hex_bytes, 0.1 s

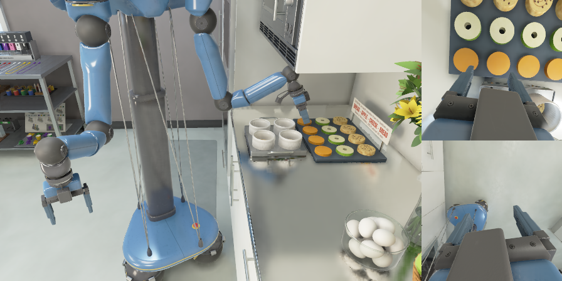R -429 636 669, 0 100 0, -89 0 -46, 94. L 433 600 1258, 40 92 -3, -6 0 -100, 78. Base. Camera 680, -1 50 87, 100 1 0

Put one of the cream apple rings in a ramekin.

8008008008008008000008D475288D81C8077E82A6800800800
